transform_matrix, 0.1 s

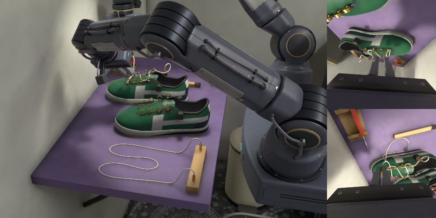R 582 -199 135, -9 18 -98, -98 14 12, 5. L 544 -76 124, -22 -65 -73, 97 -9 -21, 13. Base. Camera 210 913 645, 18 -82 -54, -98 -22 0
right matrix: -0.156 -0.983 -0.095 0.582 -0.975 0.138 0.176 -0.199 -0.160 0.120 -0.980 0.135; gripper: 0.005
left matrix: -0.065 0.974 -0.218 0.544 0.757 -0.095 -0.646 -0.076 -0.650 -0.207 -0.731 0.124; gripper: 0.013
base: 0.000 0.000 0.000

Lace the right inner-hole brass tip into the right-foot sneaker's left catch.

right matrix: -0.072 -0.990 -0.121 0.573 -0.983 0.050 0.175 -0.174 -0.167 0.132 -0.977 0.131; gripper: 0.000
left matrix: -0.064 0.973 -0.219 0.540 0.758 -0.095 -0.645 -0.076 -0.649 -0.208 -0.732 0.113
